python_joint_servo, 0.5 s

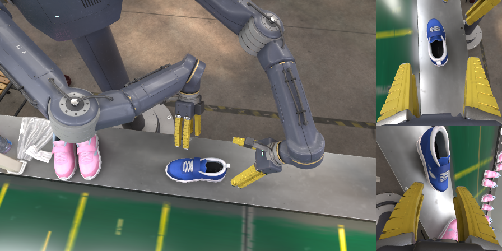R joints 81 -13 -110 90 98 -124 114, 524 141 133, 53 -30 -79, 44 -70 56, 71. L joints 70 30 -74 49 148 -115 110, 670 238 143, -34 -51 -79, -83 56 -1, 110. Camera 800 -1 952, -36 19 -91, 46 89 0
right.servo_j([1.405, -0.222, -1.926, 1.575, 1.702, -2.163, 1.987])
right.gripper.move(0.071)
left.servo_j([1.217, 0.526, -1.295, 0.860, 2.577, -2.001, 1.921])
left.gripper.move(0.110)

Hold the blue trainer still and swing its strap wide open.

right.servo_j([1.355, -0.233, -1.960, 1.521, 1.606, -2.143, 1.933])
right.gripper.move(0.070)
left.servo_j([1.191, 0.518, -1.288, 0.853, 2.584, -1.967, 1.933])
